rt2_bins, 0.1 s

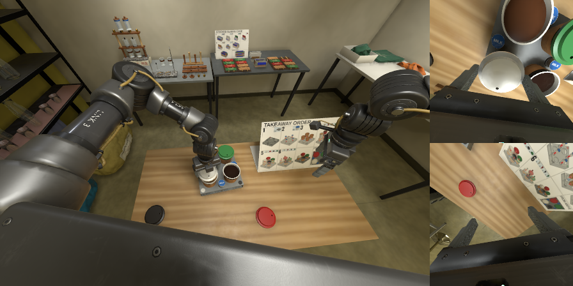R 450 -330 312, 0 0 -100, 94 -34 0, 110. L 424 93 147, 0 0 -100, 48 -88 0, 94. Base. Camera 124 10 778, 60 9 -80, 15 -99 0

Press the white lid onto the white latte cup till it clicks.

0 128 128 128 128 128 128 0 127 127 128 128 128 128 69 128 128 128
